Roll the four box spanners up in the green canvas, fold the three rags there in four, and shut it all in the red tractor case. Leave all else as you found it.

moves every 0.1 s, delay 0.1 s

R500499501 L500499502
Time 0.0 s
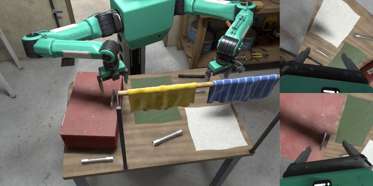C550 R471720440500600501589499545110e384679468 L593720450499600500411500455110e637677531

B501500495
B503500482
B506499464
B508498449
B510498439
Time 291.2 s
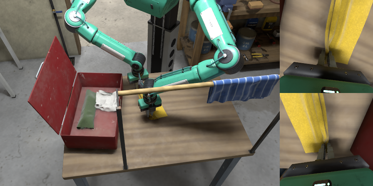C550 R499775485500600500406500467008e422675512 L515774439500600500594500533010e590666430

R497502501500500500504 L497503499
R498502501500500501497 L499503500500500500497
L499503500
R499502502500500500500 L500503501500500500497
hold
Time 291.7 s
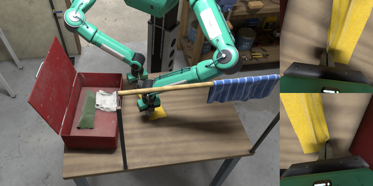C550 R498775484500600500406500467002e421675512 L514774438500600500594500533002e589666430

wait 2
R499501502 L500502501
R499500502 L500501501
R499498502 L500499501
R500495502500500500510e501495497 L500496501499500500510
R500494501500500500505 L500494501499500500505
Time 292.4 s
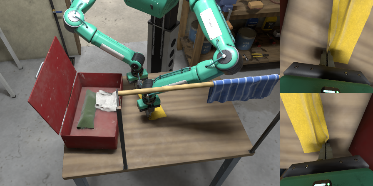C550 R498774484500600500406500467002e421675512 L514774438500600500594500533002e589666430

R500494501500500500508 L500493501500500500503
R500494502 L500494501
R500495502500500500511 L500495501500500500511
R500496501 L500496501
R500496501500500500508 L500496501500500500508
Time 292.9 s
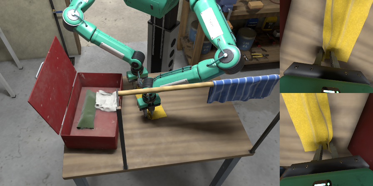C550 R498772484500600500406500467025e420673511 L514771438500600500594500533025e590665430

R500494501 L500493502
R500490502 L500490502
R501485502 L501485502
R502482502500500500503 L502482502500500500503
R506483503 L507483503
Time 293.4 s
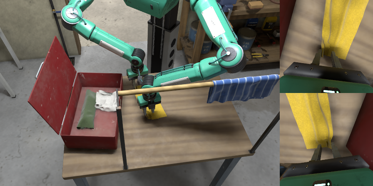C550 R498766484500600500406500467036e420670511 L514766439500600500594500533036e592663430

R512487505 L512487503
R518493506 L518493505e515491503
R522497506 L523498505
R524499506 L525500505
R523500506 L524500506
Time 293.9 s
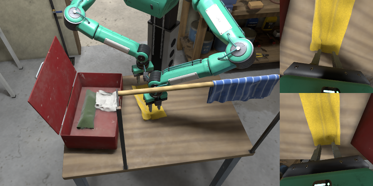C550 R507762486500600500406500467036e424669508 L523762440500600500594500533036e600658432

R518501506 L519500505
R513500505 L513500504
R506500503 L507500503
R502499502
hold
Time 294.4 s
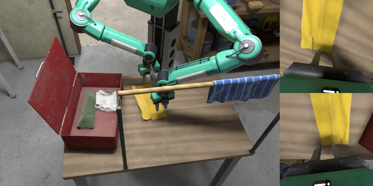C550 R514762488500600500406500467036e430671506 L530762441500600500594500533036e607657435

hold
hold
R497500500 L497499501
R493501500500499500497 L492500500500500500497
R486502499 L485501498
R480502498 L479502497499500500496
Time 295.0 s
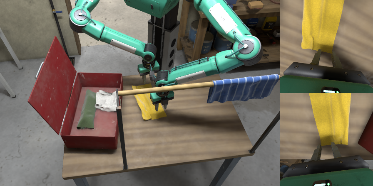C550 R513762488500600500406500467033e429671507 L529763441500600500594500533034e606657434

R477503496 L476502497
R477503497499501500495 L475503497500500500497
R477503497 L475503497
R478504497500500500500 L476503497
R481505497e489496504 L480504497
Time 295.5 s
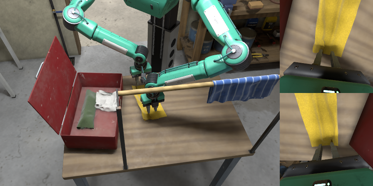C550 R501764486500600500406500467028e421670510 L517765439500600500594500533027e595661430

R485506499 L485505498
R493507500 L492506500
R497507501 L497507501
R499505501 L500505501
R500503501 L500502501
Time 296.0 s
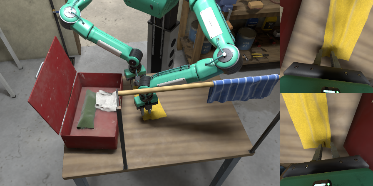C550 R495768484500600500406500467028e417670511 L510768438500600500594500533027e588664429

hold
hold
hold
L501500502
R500501501 L502501502e498498499
R500503501 L502503502
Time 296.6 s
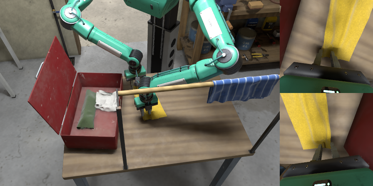C550 R495769484500600500406500467028e418670512 L510769438500600500594500533027e588664429

R500504502 L502504502
R500506502 L502505502
R500507501 L501506501
R500507501 L500507501
R500506501 L500506501499500500497
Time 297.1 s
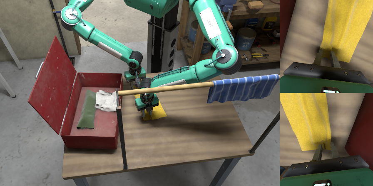C550 R495772484500600500406500467028e418672512 L511772438500600500594500533027e588665429

R500505501 L500504502499500500496
R500504501500500500497 L500505502500500500500
R500503501500500500496
L500502501
R499501501500500500503
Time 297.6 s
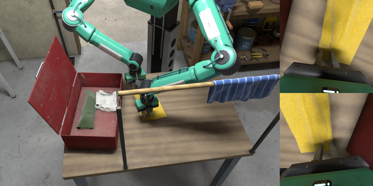C550 R495775484500600500406500467024e419674512 L511774438500600500594500533023e587666430

L500502501500500500503
hold
hold
L500502501500500500497
hold
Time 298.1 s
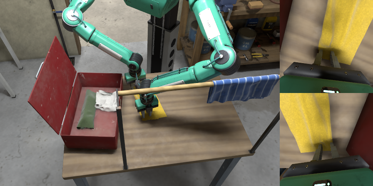C550 R495775484500600501406500467027e419674512 L511774438500600500594500533026e587666430

hold
R499501501499500500495 L500502501500500501496
hold
R500501501
hold
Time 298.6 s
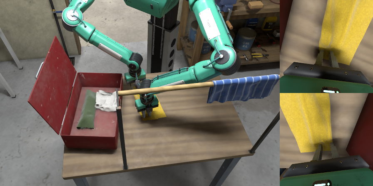C550 R495775484500600500406500467027e419674513 L511774438500600500594500533020e587666430

hold
hold
R499501501500500501500
hold
hold
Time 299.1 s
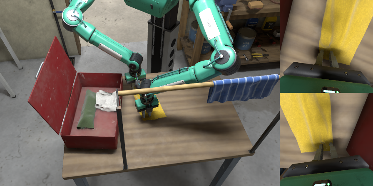C550 R495775484500600500406500467022e419674512 L511774438500600500594500533020e587666430

R499501501500500500496 L500502501500500500496
hold
R499501501
hold
R500501501500500500496 L500502501500500500496
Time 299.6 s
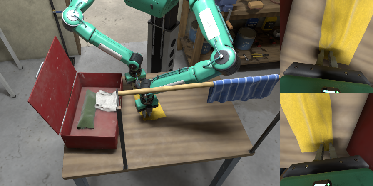C550 R495775484500600500406500467018e419674512 L511774438500600500594500533017e587666430

hold
hold
R500501502499500501496 L501502501500500501496
hold
R500502502500500500500
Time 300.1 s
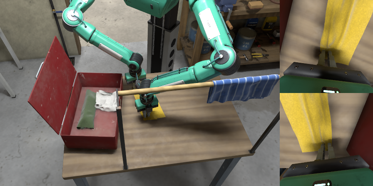C550 R495775485500600500406500467011e420674512 L511774438500600500595500533010e587666430

hold
R499501501500500500497 L500502501500499500497
R500501501500500500506 L500502501500499500506
L500502501500500500500
hold
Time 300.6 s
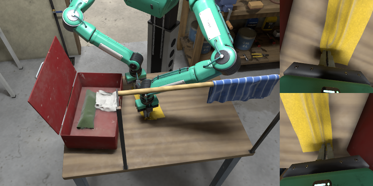C550 R496775485500600500406500467007e420674512 L511774438500600500594500533005e587666430

R499501502500500500497 L501502501500500500497
hold
R500502501
R500502501500500500505 L500502501500500500507
hold
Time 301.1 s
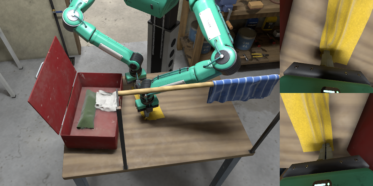C550 R496775485500600500406500467002e420674512 L511774438500600500594500533000e587666430

hold
L501502501500500500497
hold
L500502501500500500507
hold
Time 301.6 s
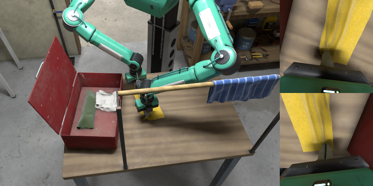C550 R496775485500600500406500467003e420674512 L511774438500600500594500533000e587666430

hold
L501502501500500500497
hold
L501502501500500500507
hold
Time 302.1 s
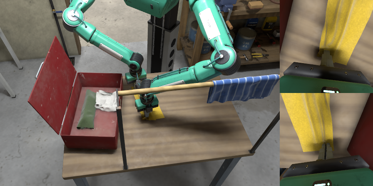C550 R496775485500600500406500467003e420674512 L511774438500600500594500533000e587666430

hold
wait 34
R499501501500500501497 L501502501500500500497
hold
hold
hold
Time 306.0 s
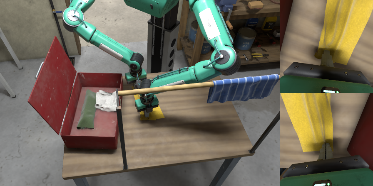C550 R496775485500600500406500467001e420674512 L511774438500600500594500533000e587666430

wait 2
R499501501500500500510
R499500501500500500508 L501501501500500500510
R499498501 L501499501500500500508
R500496501499500500509 L501496501500500500508
R500491501 L500491501
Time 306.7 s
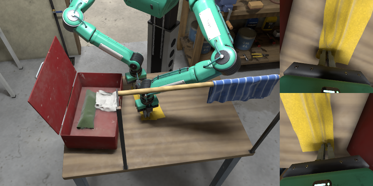C550 R496774485500600501406500467009e420674512 L511774438500600500594500533006e587666430

R500487502500500500515 L500487502500500500516
R502485503 L502485502
R506486503500501500505 L506486502500500500506
R513491504 L513490503
R520495504500500501504 L520495503500500500505
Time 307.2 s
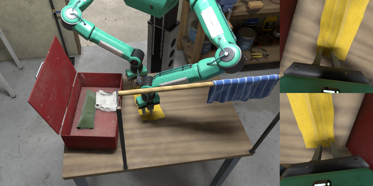C550 R497768485500600500405500467030e419671511 L513768438500600500594500533029e590663430

R525498505 L525499504500501501500
R526500506499501501504 L526501504500501501504
R525502506 L525502504
R521504505e518512498 L521503504
R514506503e512517503 L514506503499501500500
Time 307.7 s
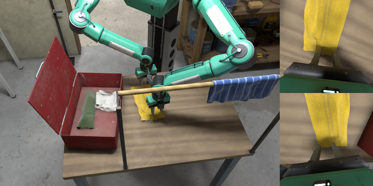C550 R511768487498600500405498468038e429674508 L526768440499600500595501532038e602660433

R507509502e506519507 L507509502
R503509502e503517507 L503510501500500500500
R500508502e502514506 L501508501
R500505501e501509504 L500504501
L500501501
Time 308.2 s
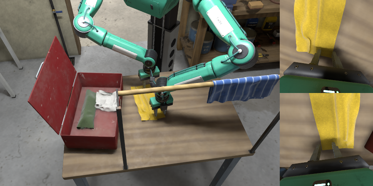C550 R513773488498600500405498468038e432682511 L529772440498600500595502531038e604662434

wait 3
L500499502
R500500501 L501500502
R500501501 L503500502
R500501502 L504501502
R500502502 L503502502
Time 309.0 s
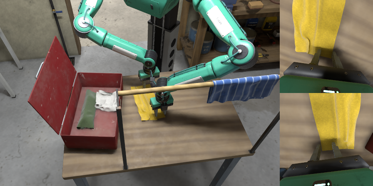C550 R514773488498600500405498468038e432683511 L529773440498600499595502531038e604662434

R500503501 L501503502e496499498
R499504501 L500503502
R499504501 L499502501
L500503502
R500502501
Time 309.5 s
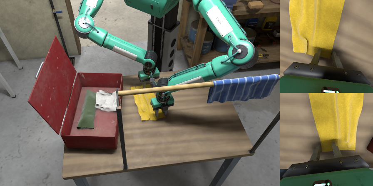C550 R514775488498600500405498468038e432684512 L530774440498600499595502532038e604662434

hold
R499502501500501500500
hold
hold
R499502501500500500494 L499503501500500499494
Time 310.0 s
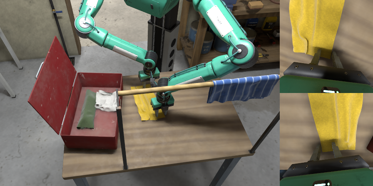C550 R514775488498600500405498469038e433684512 L530774440498600499595503532038e604662434

R497502500 L498503501
R496502500500500499492 L498503501500500499496
R496502500 L498503500500500499492
R497502500500500500496 L498503500
R496502500500500500492 L498503501500500499494
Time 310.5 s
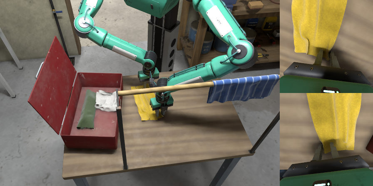C550 R513775488498600500405498469027e432684512 L529774440497600499595503532023e603662434

R496502500 L497503500
R496502500500500500495 L498503501500500500496
R496502500 L497503500
R496502500500500500496 L498503501500500499497
R496502500 L497503500
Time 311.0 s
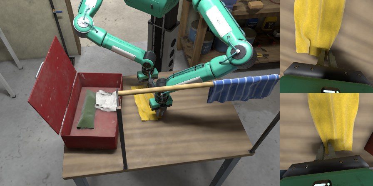C550 R512775487498600500405498469013e431683512 L528774440497600499595503532013e602662434

R496502500500500500496 L497503500500500499497
R496502500 L497503500
R496502500 L497503500
hold
L499503501
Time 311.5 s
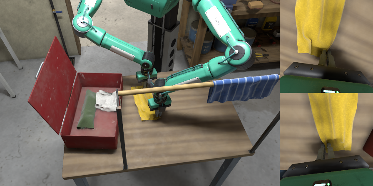C550 R510775487498600500405498469009e430683512 L527774439498600499595502532006e601663433

R498502501499500500497 L500503501500501500497
R498502501499500500497
R498502501500500500497 L499503501
R498502501500500500497
R498502501500500500497 L500503501500499500497
hold
